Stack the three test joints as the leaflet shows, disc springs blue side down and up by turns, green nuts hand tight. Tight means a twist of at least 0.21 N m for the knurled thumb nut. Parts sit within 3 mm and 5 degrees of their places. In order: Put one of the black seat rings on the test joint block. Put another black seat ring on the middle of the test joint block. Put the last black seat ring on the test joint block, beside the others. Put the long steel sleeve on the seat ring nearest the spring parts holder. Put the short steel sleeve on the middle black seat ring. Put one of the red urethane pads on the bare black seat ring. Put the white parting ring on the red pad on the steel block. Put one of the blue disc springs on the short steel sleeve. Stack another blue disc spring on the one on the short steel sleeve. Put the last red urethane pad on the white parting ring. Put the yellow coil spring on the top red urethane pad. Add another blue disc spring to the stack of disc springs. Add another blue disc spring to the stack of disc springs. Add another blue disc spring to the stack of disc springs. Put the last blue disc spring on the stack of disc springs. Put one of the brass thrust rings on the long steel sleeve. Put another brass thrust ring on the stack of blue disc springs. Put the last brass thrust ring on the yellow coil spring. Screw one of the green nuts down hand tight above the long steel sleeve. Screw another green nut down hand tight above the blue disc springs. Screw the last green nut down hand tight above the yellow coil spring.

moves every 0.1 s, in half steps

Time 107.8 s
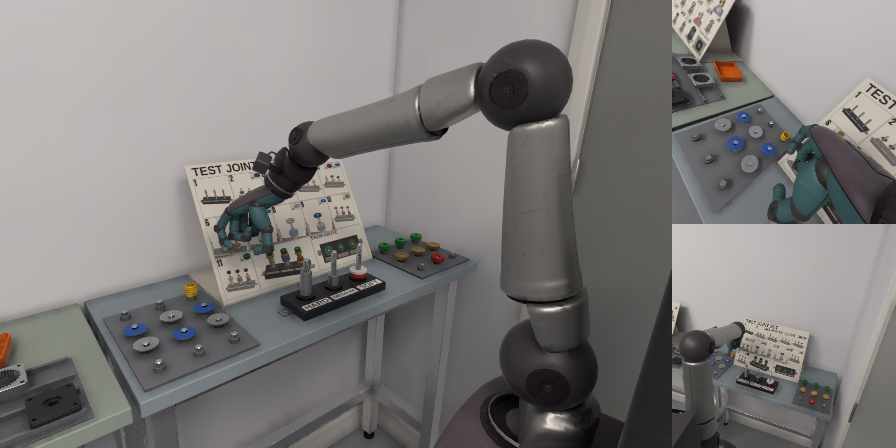C519 R457578432494598480408502540029t516517607i516577608m506544574r490540566l479539560e551501379

R438594456490468508500
R461604473494478506500
R479600484
R494580494
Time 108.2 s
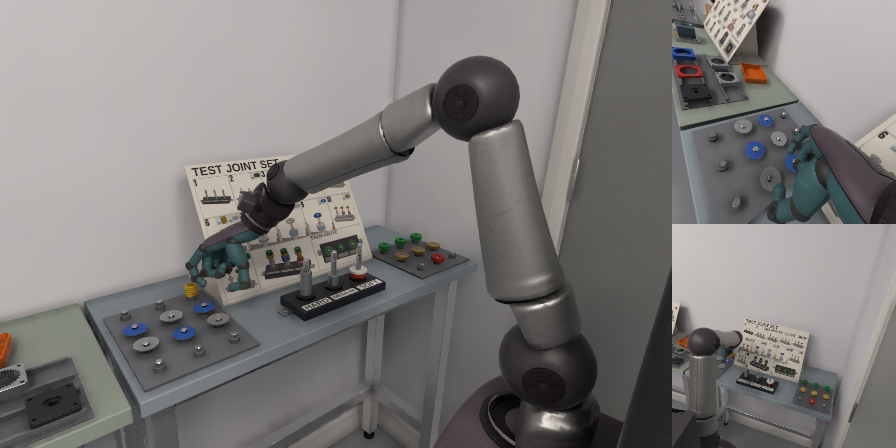C519 R448594426494597475403500525029t516517607i516577608m506544574r490540566l479539560e541505386

R499558497
R503532499
hold
hold
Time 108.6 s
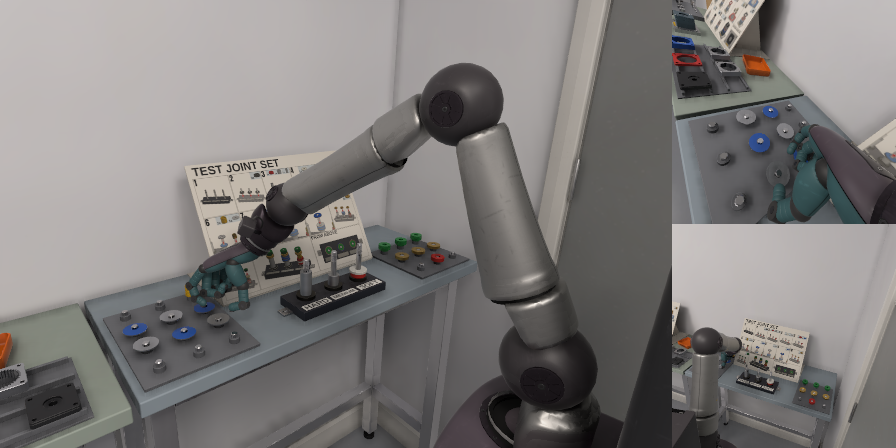C519 R448602425494597475403500525029t516517607i516577608m506544574r490540566l479539560e539507389

hold
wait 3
R503510499
R503522499
R503530499
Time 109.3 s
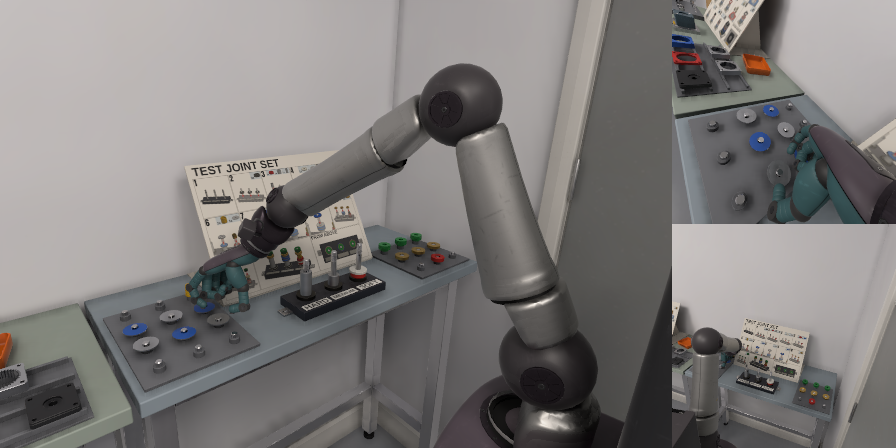C519 R448604425493597475403500525029t516517607i516577608m506544574r490540566l479539560e538507389

R502530501
R503520502
hold
hold
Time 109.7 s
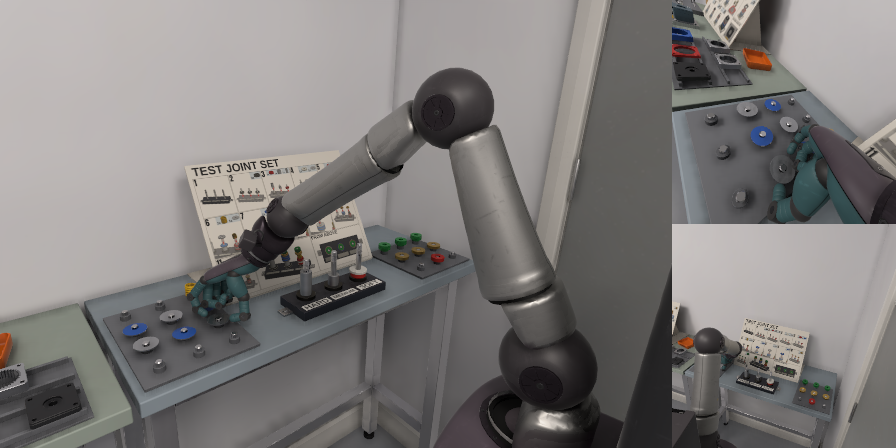C519 R448608425494597475403500526029t516517607i516577608m506544574r490540566l479539560e537508391

hold
Rt501506499i501494500
Ri501489500
Ri501495500
Ri500495500
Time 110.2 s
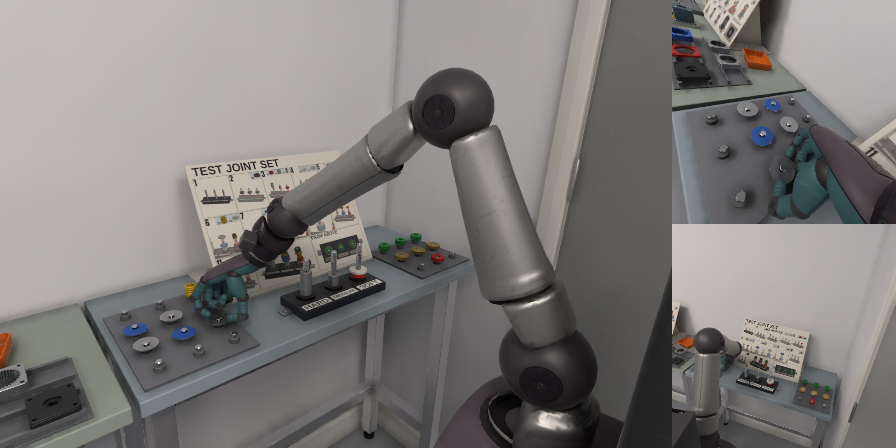C519 R448608425493597475403500525021t517521606i517570608m506544574r490540566l479539560e537508391

Rt499499500i500498499
Rt500501499i501496498m500500497r500500497l500500498
Rl501500497
Rt501503499i501495498m500500497r500500497
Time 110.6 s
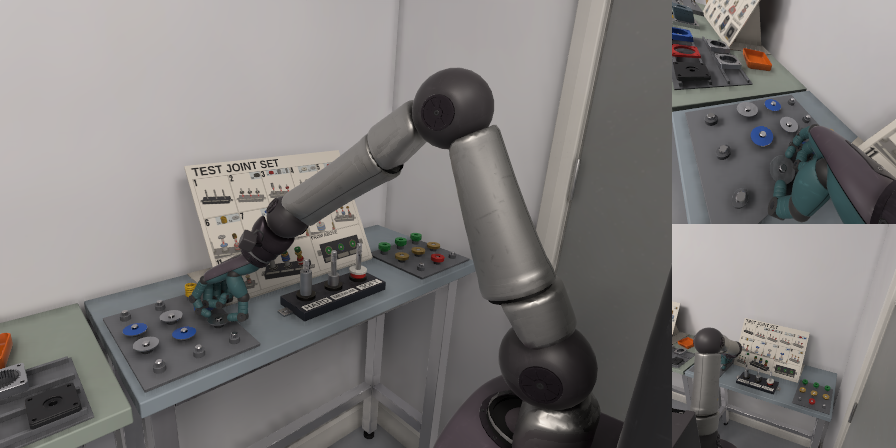C519 R448608425494597475403500525021t517521606i517569607m506544572r490540564l479539558e537508391

Rt500503499i500495499m500500497r500500497l501500497
Rm500500497r500500497
Rm500500497r500500497l500500498
hold
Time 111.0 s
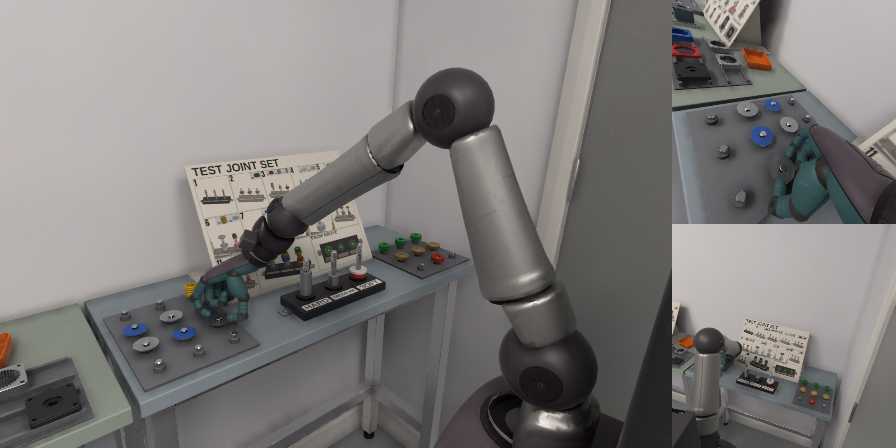C519 R448608425493597475403500525020t517522607i517570608m506544569r490540561l479539555e537508391

Rm500500497r500501498l500501498
R500494500
R500488500
R500472500i501494498m500501498r499501499l500501499
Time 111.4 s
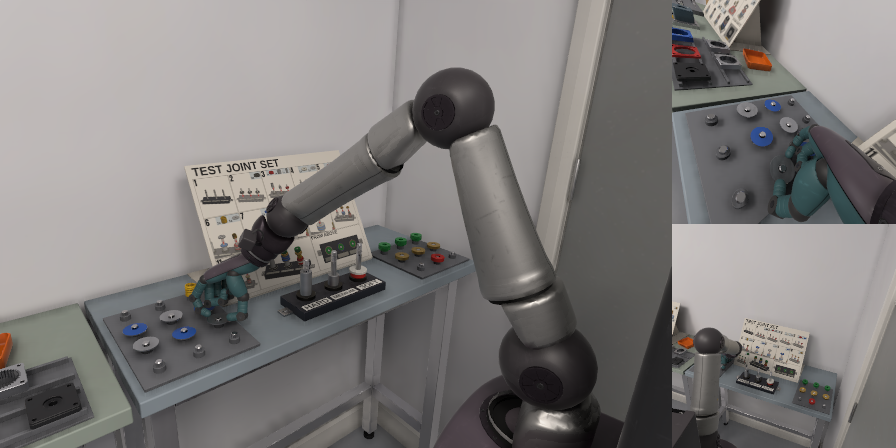C519 R448607425494597475403500525020t517522607i517570608m506544566r491541559l479540553e537508391

R502456501
R505434503
R514412509500502500500t499502499r500501499
R527396517500506500500t499501499i501496499m500499501r500501500l500500501
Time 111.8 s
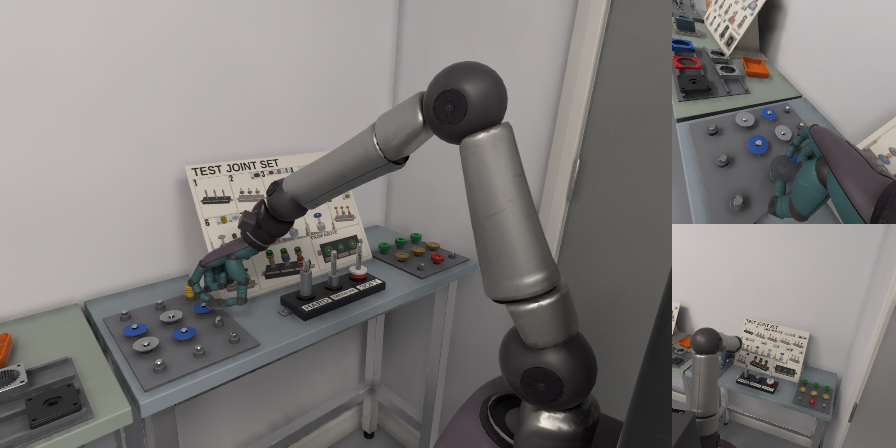C519 R448598426493597475403500526021t517522607i517570608m506545564r490542558l479541552e541506388

R548392528500510500500m500499502r500500501
R570408542500514500500m500499503r500499502l500500502
R590428557500516500500
R603454565498518499500
